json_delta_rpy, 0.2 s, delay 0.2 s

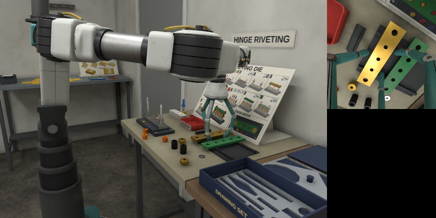R 549 -251 22, 0 0 -100, 4 -100 0, 67, tips 0 -40 199, 35 20 199, -35 20 199. Base. Camera 28 -931 356, 40 88 -27, 91 -42 0

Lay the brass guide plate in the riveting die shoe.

{"arm": {"position": {"x": 0.2, "y": -0.6, "z": -0.2}, "grip": 0.35, "thumb": {"thumb_x": 0.0, "thumb_y": 5.2, "thumb_z": 0.0}, "index": {"index_x": -5.2, "index_y": -3.2, "index_z": 0.0}, "middle": {"middle_x": 4.7, "middle_y": -2.8, "middle_z": -0.1}}}
